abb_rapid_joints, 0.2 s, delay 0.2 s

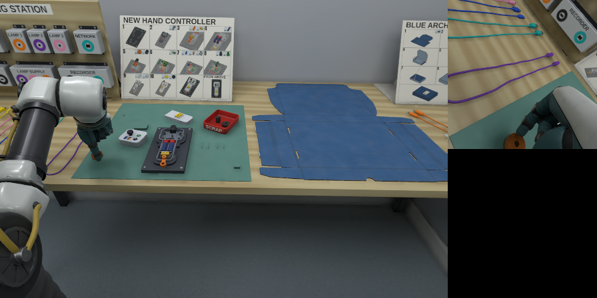R joints -15 9 120 19 -68 -17, 356 -222 41, 1 1 -100, 94 35 1, 12, tips 15 27 124, 15 63 125, 7 44 67, -10 41 60, -21 40 54. Torso joints 413. Base. Camera -224 -463 458, 79 -12 -60, -14 -99 1
MoveAbsJ [-14.9,8.5,120.2,19.1,-68.4,-16.8], vmax, fine, tool0;
g_MoveTo 11.8;
Set_thumb [15.1,26.6,124.2];
Set_index [15.2,62.9,125.0];
Set_middle [6.6,43.9,66.9];
Set_ring [-9.9,41.0,60.0];
Set_little [-21.2,39.9,54.3];
Set_torso [412.5];
Set_base [0.0,0.0,0.0];

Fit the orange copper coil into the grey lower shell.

MoveAbsJ [-14.5,8.8,122.6,15.9,-70.2,-10.7], vmax, fine, tool0;
g_MoveTo 0.4;
Set_thumb [15.7,32.0,122.8];
Set_index [16.2,58.2,123.4];
Set_middle [6.5,43.8,66.7];
Set_ring [-10.0,41.2,59.7];
Set_little [-20.4,39.2,55.1];
